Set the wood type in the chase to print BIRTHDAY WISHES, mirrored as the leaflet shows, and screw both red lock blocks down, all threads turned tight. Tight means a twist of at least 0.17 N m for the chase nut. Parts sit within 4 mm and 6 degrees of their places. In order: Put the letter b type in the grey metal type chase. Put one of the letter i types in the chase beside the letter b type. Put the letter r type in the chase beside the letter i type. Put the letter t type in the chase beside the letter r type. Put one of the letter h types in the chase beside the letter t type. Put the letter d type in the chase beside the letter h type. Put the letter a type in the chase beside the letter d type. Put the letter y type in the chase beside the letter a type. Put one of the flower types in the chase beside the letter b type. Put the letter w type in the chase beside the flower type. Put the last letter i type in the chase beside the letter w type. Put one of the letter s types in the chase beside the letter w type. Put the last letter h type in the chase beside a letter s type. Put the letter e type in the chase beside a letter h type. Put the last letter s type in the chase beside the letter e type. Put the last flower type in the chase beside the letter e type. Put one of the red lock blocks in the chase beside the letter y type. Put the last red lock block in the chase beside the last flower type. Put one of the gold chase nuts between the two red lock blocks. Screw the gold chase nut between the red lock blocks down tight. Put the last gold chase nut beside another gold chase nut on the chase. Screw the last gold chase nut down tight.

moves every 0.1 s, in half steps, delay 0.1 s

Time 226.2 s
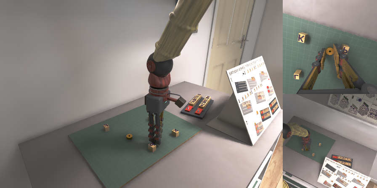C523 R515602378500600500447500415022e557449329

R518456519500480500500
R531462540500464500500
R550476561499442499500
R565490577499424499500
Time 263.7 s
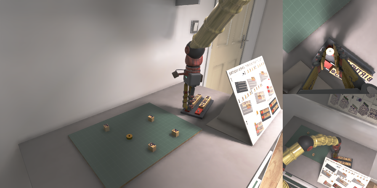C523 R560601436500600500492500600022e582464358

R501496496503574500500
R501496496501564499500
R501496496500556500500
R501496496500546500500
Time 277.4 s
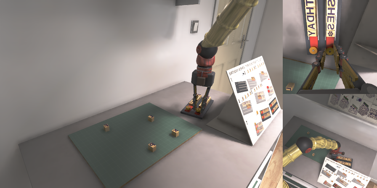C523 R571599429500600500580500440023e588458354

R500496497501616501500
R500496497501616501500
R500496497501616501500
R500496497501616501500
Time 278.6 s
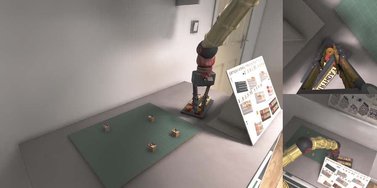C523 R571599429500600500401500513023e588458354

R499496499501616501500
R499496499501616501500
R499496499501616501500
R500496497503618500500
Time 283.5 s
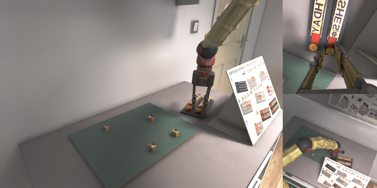C523 R570599429500600500595500469032e588458354

hold
hold
hold
hold
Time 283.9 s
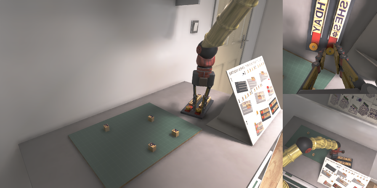C523 R570599429500600500595500470023e588458354

R500496497500500500493
R500496497500500500504
hold
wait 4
R501496499501548501500
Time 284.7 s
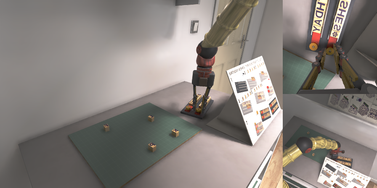C523 R570599429500600500595500470023e588458354

R501496499501596501500
R501496499500614500500
R500496497500616500500
R500496497501616501500
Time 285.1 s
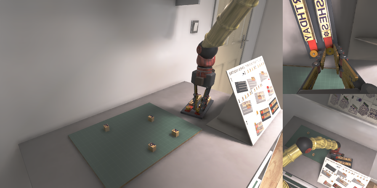C523 R570599429500600500565500424023e588458354

R500496497501616501500
R500496497500616500500
R500496497500616500500
R500496497500616500500
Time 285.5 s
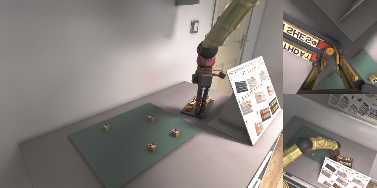C523 R571599429500600500483500401023e588458354

R500496497501618501500
R500496497501618501500
R500496497501616501500
R498496496500616500500
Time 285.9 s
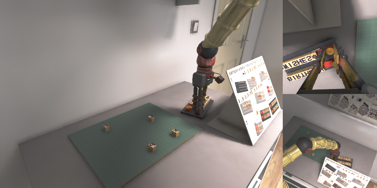C523 R571599429500600500419500441023e588458354

R498496496501616501500
R498496496501616501500
R498496496501616501500
R498496496501616501500
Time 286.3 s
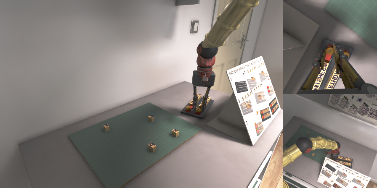C523 R571599429500600500403500523023e588458354

R499496499501616501500
R499496499500616503500
R499496499501616501500
R499496499501616501500
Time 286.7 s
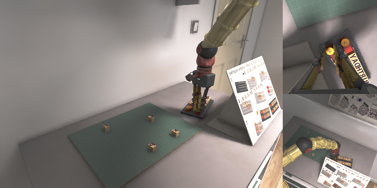C523 R571600429500600500465500594023e588458354

R499496499501618501500
R499496499501618501500
R499496499503608500500
R499496499503568500500
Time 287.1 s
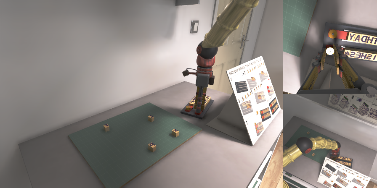C523 R571600429500600499550501587023e588458354

Re495500514
R499496499500504500500
hold
hold
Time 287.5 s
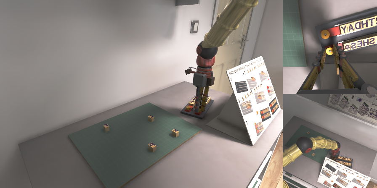C523 R571600429500600500574500568023e588458355

R499496499501498501510
R499496499501498501508
hold
hold
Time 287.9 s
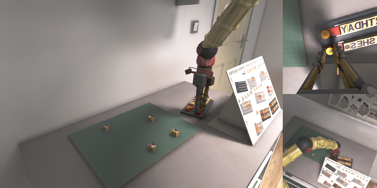C523 R571600429500600500574500568023e588458355

hold
hold
hold
R503496497
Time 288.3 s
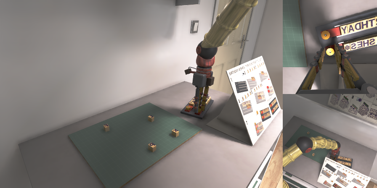C523 R570600429500600500573500568031e588458354

hold
hold
R500496497
R500496497500492500500
R500496497500452500500
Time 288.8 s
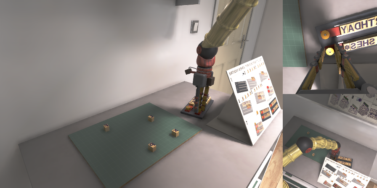C523 R570600429500600500573500568031e588458355

R500496497500408500500
R500496497500388500500
R500496497500384500500
R501496496500384500500
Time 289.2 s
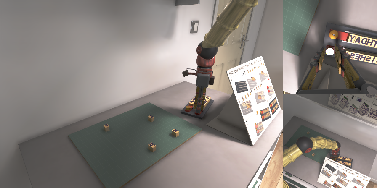C523 R570600429500600500525500597031e588458354

R501496496500384500500
R501496499500384500500
R501496499501384499500
R501496499501384499500
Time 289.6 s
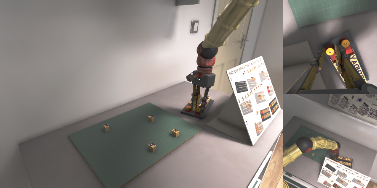C523 R570600429500600500442500582031e588458354

R500496497500384500500
R500494497499384499500
R500496497499384499500
R500496497500384500500
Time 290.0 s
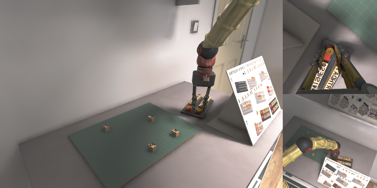C523 R571600429500600500402500519031e588458354

R501496499500384500500
R501496499500384500500
R500496497500384500500
R500496497500384500500
